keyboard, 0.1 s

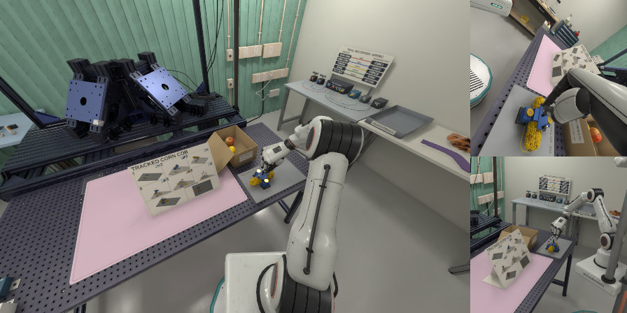R 185 704 586, -13 99 8, -96 -10 -27, 0, tips 19 60 175, 24 73 178, 9 64 88, -14 61 79, -31 60 72. Base. Camera 848, 0 70 71, 100 0 0

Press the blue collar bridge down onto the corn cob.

> a4 r9 w7 k1 q3 thumb -1 -8 3 index -1 8 4 middle 0 0 -1 ring 0 0 -1
